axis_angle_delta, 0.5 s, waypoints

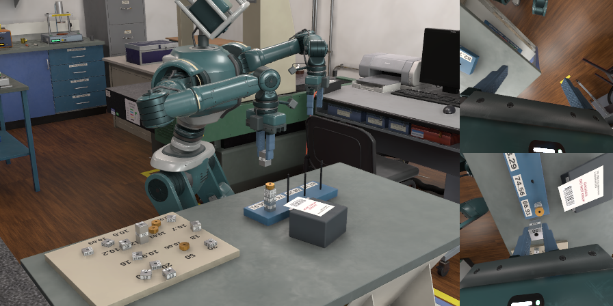R 383 -338 196, 0 -1 -100, 91 -42 0, 24. L 381 169 209, 0 0 -100, 0 100 0, 110. Base. Camera 879 -1665 678, -39 86 -32, 91 41 -1

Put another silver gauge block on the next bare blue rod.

right position: 4.5 7.1 0.1; rotation: 0.48 -0.01 0.88 0.8; gripper: 1.8
left position: 0.0 0.0 0.0; rotation: -0.94 0.32 0.07 0.1
base: 0.0 0.0 0.0
